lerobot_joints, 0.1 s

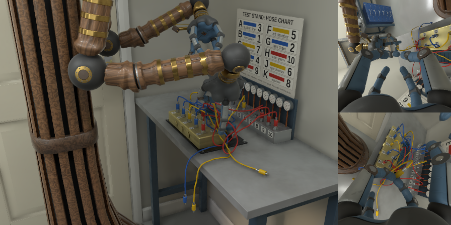R joints 12 -21 13 120 50 -102 2, 393 -197 1052, 19 68 -71, 96 -27 0, 0, tips 0 -9 162, 115 0 177, -1 8 162, -115 0 177. L joints -14 0 1 116 57 -110 -29, 429 -68 1182, -26 -75 -61, -49 64 -59, 52, tips 0 36 179, 35 0 179, 0 -36 179, -36 0 179. Torso joints 678. Camera -202 -1204 1485, 35 86 -38, 92 -39 -3
{"right_j1.pos": 11.6, "right_j2.pos": -21.2, "right_j3.pos": 12.8, "right_j4.pos": 120.5, "right_j5.pos": 50.3, "right_j6.pos": -101.8, "right_j7.pos": 1.7, "right_grip.pos": 0, "right_thumb_x.pos": 0.0, "right_thumb_y.pos": -9.2, "right_thumb_z.pos": 162.2, "right_index_x.pos": 115.4, "right_index_y.pos": -0.4, "right_index_z.pos": 176.9, "right_middle_x.pos": -0.6, "right_middle_y.pos": 8.5, "right_middle_z.pos": 161.7, "right_ring_x.pos": -115.2, "right_ring_y.pos": -0.3, "right_ring_z.pos": 177.0, "left_j1.pos": -14.4, "left_j2.pos": 0.2, "left_j3.pos": 1.5, "left_j4.pos": 116.1, "left_j5.pos": 57.5, "left_j6.pos": -110.2, "left_j7.pos": -29.3, "left_grip.pos": 27, "left_thumb_x.pos": 0.0, "left_thumb_y.pos": 36.1, "left_thumb_z.pos": 179.0, "left_index_x.pos": 35.5, "left_index_y.pos": -0.2, "left_index_z.pos": 178.6, "left_middle_x.pos": -0.1, "left_middle_y.pos": -35.8, "left_middle_z.pos": 178.8, "left_ring_x.pos": -36.0, "left_ring_y.pos": 0.2, "left_ring_z.pos": 178.8, "t1.pos": 677.6}

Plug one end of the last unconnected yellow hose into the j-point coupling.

{"right_j1.pos": 11.7, "right_j2.pos": -21.2, "right_j3.pos": 12.9, "right_j4.pos": 120.4, "right_j5.pos": 50.5, "right_j6.pos": -101.9, "right_j7.pos": 1.6, "right_grip.pos": 0, "right_thumb_x.pos": 0.0, "right_thumb_y.pos": -1.2, "right_thumb_z.pos": 155.3, "right_index_x.pos": 115.4, "right_index_y.pos": -0.4, "right_index_z.pos": 176.8, "right_middle_x.pos": -0.5, "right_middle_y.pos": -3.6, "right_middle_z.pos": 151.7, "right_ring_x.pos": -115.5, "right_ring_y.pos": -0.3, "right_ring_z.pos": 176.8, "left_j1.pos": -14.5, "left_j2.pos": -1.7, "left_j3.pos": 1.3, "left_j4.pos": 115.9, "left_j5.pos": 58.5, "left_j6.pos": -106.1, "left_j7.pos": -27.5, "left_grip.pos": 27, "left_thumb_x.pos": 0.0, "left_thumb_y.pos": 36.1, "left_thumb_z.pos": 179.0, "left_index_x.pos": 35.3, "left_index_y.pos": -0.2, "left_index_z.pos": 178.6, "left_middle_x.pos": -0.1, "left_middle_y.pos": -35.4, "left_middle_z.pos": 179.0, "left_ring_x.pos": -35.9, "left_ring_y.pos": 0.3, "left_ring_z.pos": 178.9, "t1.pos": 677.6}
